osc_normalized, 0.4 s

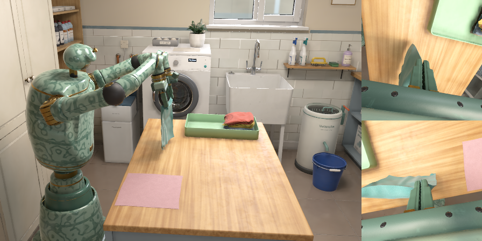R 565 -75 271, 24 -1 -97, -2 -100 0, 1. L 574 125 250, 25 -2 -97, 97 -3 25, 2. Base. Camera 703 -1603 778, -4 93 -36, 100 5 1

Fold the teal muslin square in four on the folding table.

[-0.005, 0.001, -0.048, 0.000, 0.000, 0.000, 1.00, -0.005, 0.000, -0.048, 0.000, 0.000, 0.000, 1.00, 0.000, 0.000, 0.000]
